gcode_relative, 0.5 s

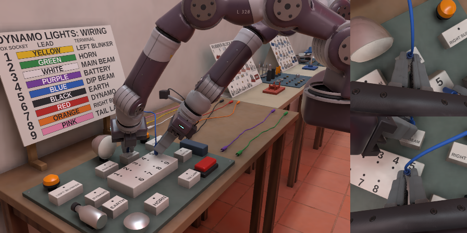R 472 302 73, 52 30 -80, 49 -87 0, 11. L 563 344 64, 44 -37 -82, -64 -77 0, 11. Base. Camera -45 954 468, 55 -77 -34, -81 -58 0

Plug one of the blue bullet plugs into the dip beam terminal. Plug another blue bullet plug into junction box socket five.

T1 G91 G1 X-0.5 Y-0.2 Z-7.5 A0.0 B0.0 C0.0 S0.0
T2 G91 G1 X-0.3 Y0.2 Z-6.9 A0.2 B0.2 C0.0 S0.1
